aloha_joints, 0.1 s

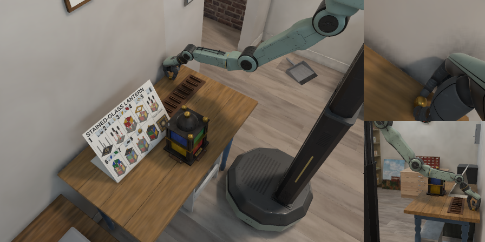R joints -4 34 46 -5 -43 8, 788 57 19, 0 0 -100, 100 -3 0, 8, tips 20 37 148, 21 75 150, 8 53 84, -13 49 74. Torso joints 747. Base. Camera -16 1113 1285, 34 -51 -79, -82 -57 1
[-0.069, 0.588, 0.810, -0.080, -0.757, 0.135, 0.07, 0.020, 0.037, 0.148, 0.021, 0.075, 0.150, 0.008, 0.053, 0.084, -0.013, 0.049, 0.074, 0.747, 0.000, 0.000, 0.000]

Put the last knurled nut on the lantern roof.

[-0.069, 0.588, 0.809, -0.080, -0.757, 0.135, 0.00, 0.020, 0.049, 0.145, 0.022, 0.064, 0.147, 0.008, 0.053, 0.080, -0.013, 0.050, 0.071, 0.748, 0.000, 0.000, 0.000]
